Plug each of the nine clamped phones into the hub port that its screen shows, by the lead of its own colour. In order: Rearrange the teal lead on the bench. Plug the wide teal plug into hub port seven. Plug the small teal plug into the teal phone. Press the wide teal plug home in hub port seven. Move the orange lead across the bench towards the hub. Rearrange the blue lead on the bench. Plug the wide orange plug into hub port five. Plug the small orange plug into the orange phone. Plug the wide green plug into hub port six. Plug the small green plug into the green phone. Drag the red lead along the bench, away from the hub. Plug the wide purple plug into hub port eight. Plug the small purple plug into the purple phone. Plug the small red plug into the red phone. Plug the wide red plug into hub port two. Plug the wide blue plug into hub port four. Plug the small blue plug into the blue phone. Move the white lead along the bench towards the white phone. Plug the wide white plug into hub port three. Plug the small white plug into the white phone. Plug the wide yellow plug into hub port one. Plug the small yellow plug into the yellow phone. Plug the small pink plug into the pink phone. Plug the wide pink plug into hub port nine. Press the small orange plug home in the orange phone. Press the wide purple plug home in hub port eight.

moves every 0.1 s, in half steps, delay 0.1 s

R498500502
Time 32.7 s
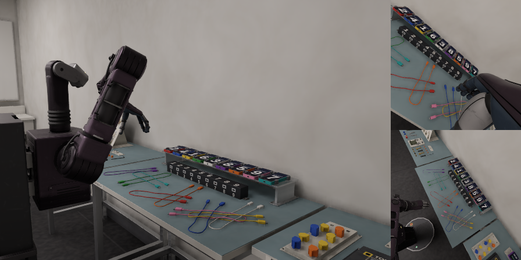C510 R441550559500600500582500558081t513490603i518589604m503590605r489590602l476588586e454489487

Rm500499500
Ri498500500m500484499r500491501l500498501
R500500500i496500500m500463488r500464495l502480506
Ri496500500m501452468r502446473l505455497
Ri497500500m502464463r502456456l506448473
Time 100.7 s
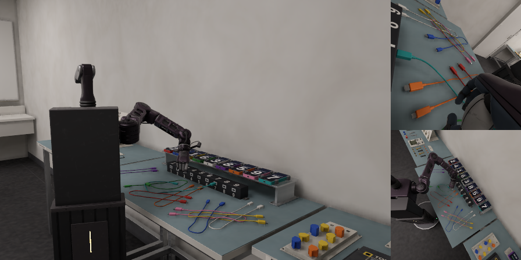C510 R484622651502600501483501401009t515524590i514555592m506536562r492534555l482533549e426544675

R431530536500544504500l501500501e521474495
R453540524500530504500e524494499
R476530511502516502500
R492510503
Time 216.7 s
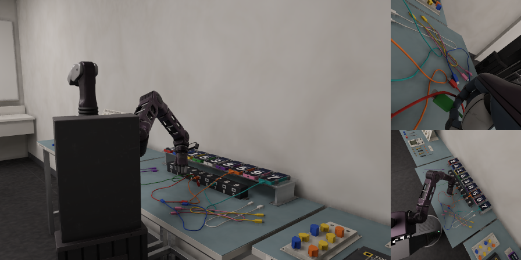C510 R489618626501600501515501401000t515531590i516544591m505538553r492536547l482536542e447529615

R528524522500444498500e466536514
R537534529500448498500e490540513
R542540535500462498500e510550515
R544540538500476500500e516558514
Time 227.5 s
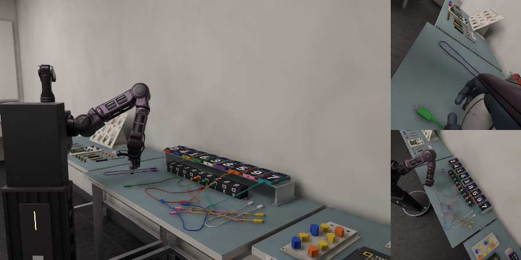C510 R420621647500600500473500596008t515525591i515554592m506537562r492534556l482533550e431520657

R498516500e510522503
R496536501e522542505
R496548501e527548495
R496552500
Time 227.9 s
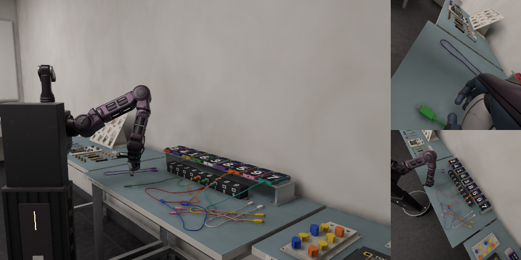C510 R420626647500600500473500596008t515525591i515554592m506537562r492534556l482533550e435526657

R496548500
R496542500
R498532502
R498524502
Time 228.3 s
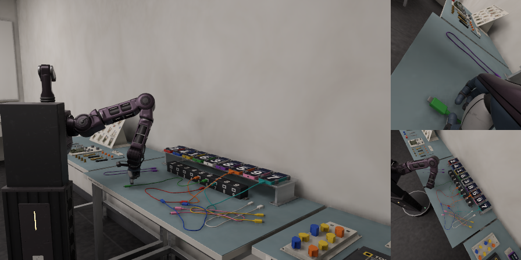C510 R419636647500600500473500596008t515525591i515554592m506537562r492534556l482533550e439534654

R498512502
hold
hold
Rt500504500i501495500
R498500500
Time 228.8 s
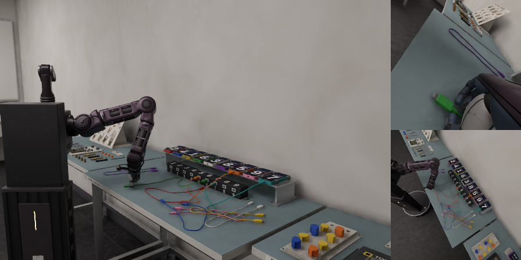C510 R419638647500600500473500596008t515525591i515554591m506537562r492534556l482533550e440536653

Ri500495500
Rt500502500i500495500
Ri500495500
Rt500502500i501495500
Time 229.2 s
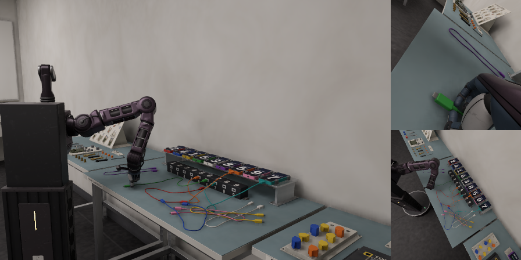C510 R419638647500600500473500596001t515529591i515548592m506537563r492534556l482533550e440536653

Rt500504500i501495500
Rt500500499i500499499
R496500500t501507496i501494496m500500499r500500499l501500499
Rt501513492i502488492m500500497r500500497l501500498
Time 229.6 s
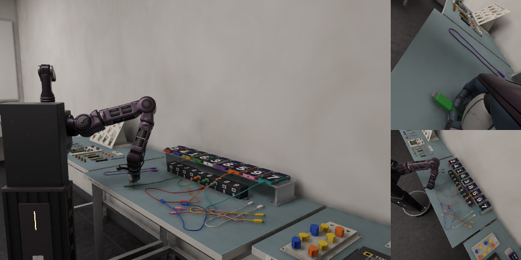C510 R419638647500600500473500596000t515529591i516545592m506537563r492534556l482533550e440536653

Rt502516491i503485491
R498502502i503486491m500500497l501500498
R498504502m500500497r500500498l500500498
Rr500500498
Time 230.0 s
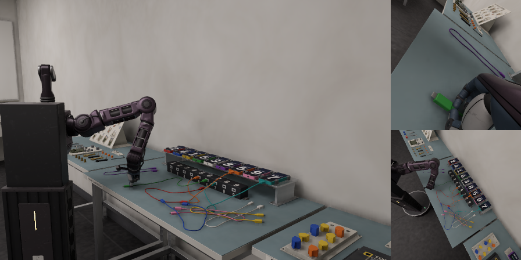C510 R419638647500600500473500596000t515531590i516543591m506537559r492534553l483533547e440536653

Rm500500497r500500498l500500498
R500492500r500500498
R500478500
R498468502t502515491m500500498r499500498l500501498
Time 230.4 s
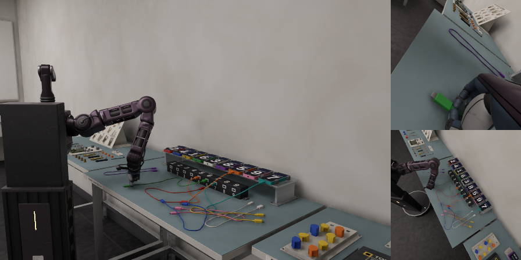C510 R419636647500600500473500596000t515531590i516543591m506537556r492533550l483533545e439534654

R498464502
R498466500
R498472502m500501498r500501499l500501499
R498482502
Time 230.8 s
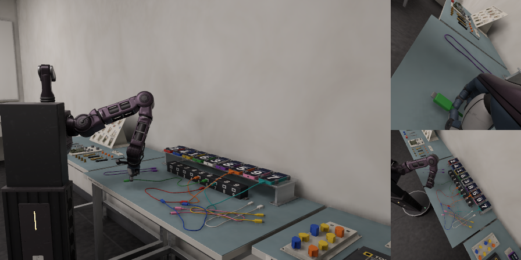C510 R419629647500600500473500596000t515531590i516543591m506537554r491534549l482534544e436528657

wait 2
Rr500501499l500501499
R498500500
hold
R498500500
R498500498
hold
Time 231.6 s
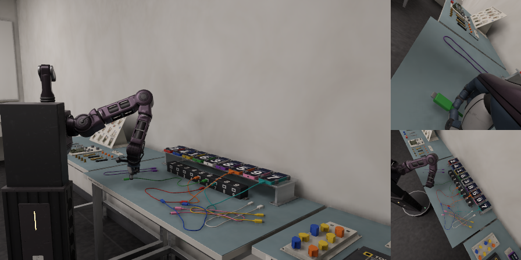C510 R419629647500600500473500596000t515531590i516543591m506538553r492535547l482535542e436528657

R498500500
hold
hold
R506484503500486500500
R515472508500470500500
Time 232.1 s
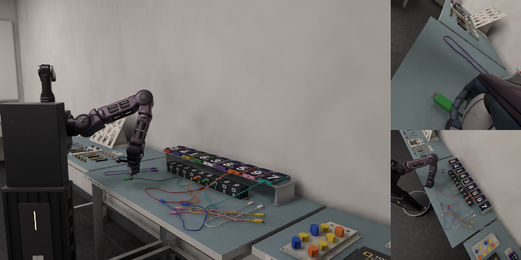C510 R420628647500600500470500595000t515531590i516543591m506538553r492535547l482535542e435527658

R523472511500454500500
R527480513500446500500
R529486512500442498500
R531488512500442498500
